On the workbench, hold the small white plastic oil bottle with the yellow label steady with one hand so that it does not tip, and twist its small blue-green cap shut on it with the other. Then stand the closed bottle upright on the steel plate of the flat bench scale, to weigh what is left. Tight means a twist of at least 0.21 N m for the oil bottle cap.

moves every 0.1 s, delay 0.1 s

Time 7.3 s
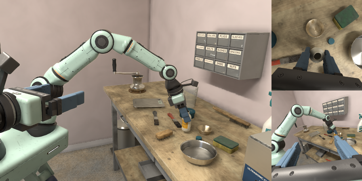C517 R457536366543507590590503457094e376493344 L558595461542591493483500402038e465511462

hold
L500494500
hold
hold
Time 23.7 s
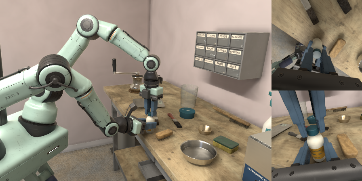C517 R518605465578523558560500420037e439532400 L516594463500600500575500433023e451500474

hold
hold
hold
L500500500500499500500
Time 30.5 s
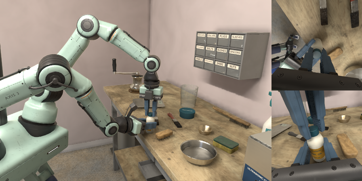C517 R519605465578524558560500420037e439532400 L516594463499600500589500455023e451500474

L500500500500521500500
L500500500500514500500
L500500500500508500500
hold
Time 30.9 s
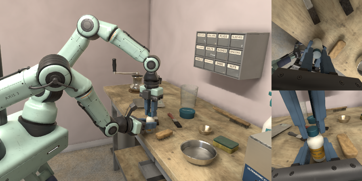C517 R519605465578524558560500420037e439532401 L516594463499600500576500435023e451500474

hold
hold
hold
R500500500500499501533
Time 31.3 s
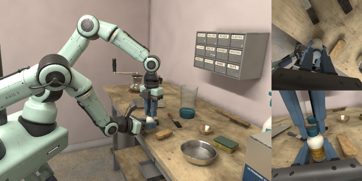C517 R519605465579524557559500419037e439532401 L516594463499600500575500434023e451500474

hold
hold
R500500500500499500500
R495499497
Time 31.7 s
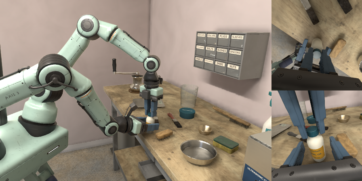C517 R519605465578524558559500420070e439532401 L516594463500600500574500433023e451500474

R486496490e495488496
R475492482e491479492 L500494500
R465487475 L500483500
R461484472 L500472500
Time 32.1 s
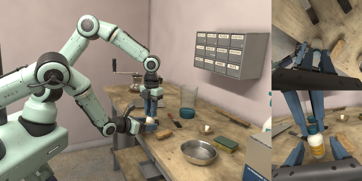C517 R514604461578524558560500420070e437527398 L516594463499600500575500433023e451500474

R460482472 L500466500
R464483474 L500470500
R470484478
R478488484
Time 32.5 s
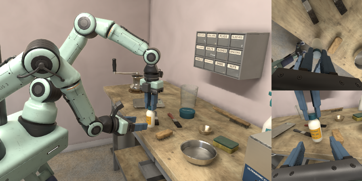C517 R502599453578524558560500420070e432517392 L516584463500600500575500433023e448498475

R488492491 L500497500
hold
hold
R499500500
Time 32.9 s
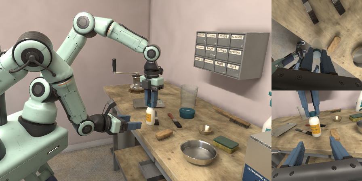C517 R498596450578524558560500420070e430515390 L516583463500600500575500433023e447498475

hold
hold
R500500500 L500500513500497500500
L500500527500494500500
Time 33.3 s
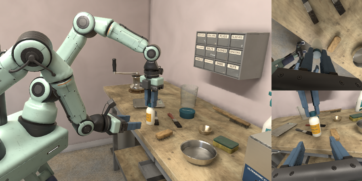C517 R498596449578524558560500420070e430515390 L516583463500600500575500433023e447498475

L500500547500489500500
L500499561500486500500
L500499571501484500500
L500499575501483500500
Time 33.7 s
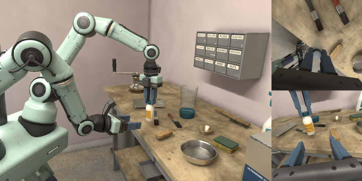C517 R498596449578524558560500420070e430515390 L516583477500600500582500442023e446498478

L500499577501483500500
L500500577500482500500
L500500578500482500500
L500500578500482499500
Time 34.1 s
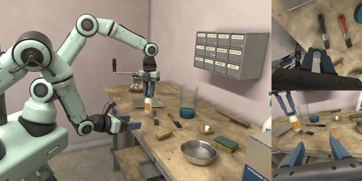C517 R498596449578524558560500420070e430515390 L515583500499600500591500458023e448500483

L500499577501483499500
L500499578501482499500e521524517
L500500577501482500500e524529520
L500502575500483500500
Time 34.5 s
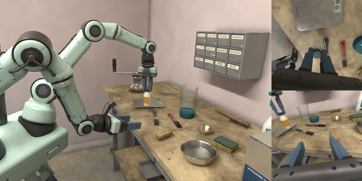C517 R498596449578524558560500420070e430515390 L515583525500600500597500477023e454507488

L500508566500487500500
L500515555500491500500
L499520537
L500521521
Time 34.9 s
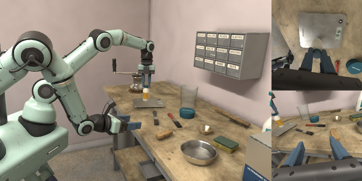C517 R498596449578524558560500420070e430515390 L515586545500600500600500491023e460518496

L500515508
hold
L500503500
hold
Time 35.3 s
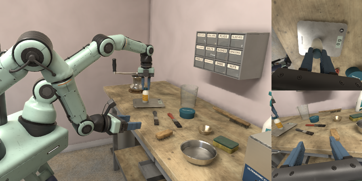C517 R498596449578524558560500420070e430515391 L514590548500600500600500492023e460520498

hold
L500501500
L500501500500500500537
hold
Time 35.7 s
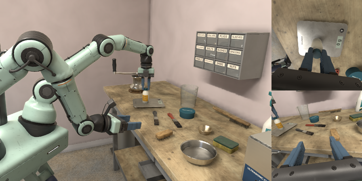C517 R498596449578524558560500420070e430515390 L515590548500600500600500492023e461520498

hold
hold
L500498500
L499487500502500498500
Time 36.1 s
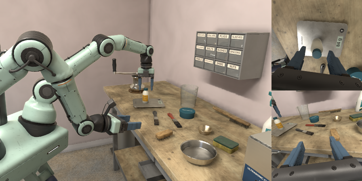C517 R498596449578524558560500420070e430515390 L514591548500600500600500492060e461520498

L498473499503500496500
L493465495507500490500
L487463490511500485500
L480467485514500482500
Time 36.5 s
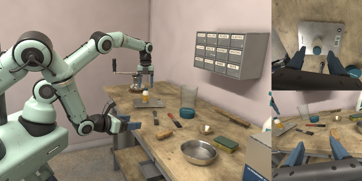C517 R498596450578524558560500420070e430515390 L514583548505600504600495492060e454510494

L477472482514500482500
L477478483512500484500
L481484485510500486500
L488490490
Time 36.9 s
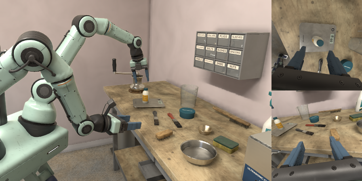C517 R498596449578524558560500420070e431515390 L507574543524595519597478490060e436494487

L494495494
hold
hold
hold
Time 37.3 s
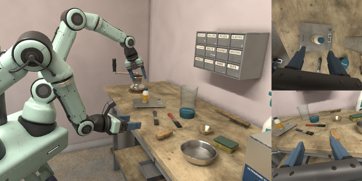C517 R498596449578524558560500420070e430515390 L505573541529593523596473489060e431492486

hold
hold
L500500500
hold
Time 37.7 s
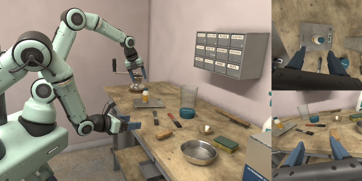C517 R498596449578524558560500420070e430515390 L505573541529593523596473489060e431492486

hold
hold
hold
hold
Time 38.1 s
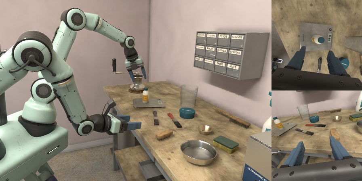C517 R498596449578524558560500420070e430515390 L505573541529593523596473489060e431492486

done
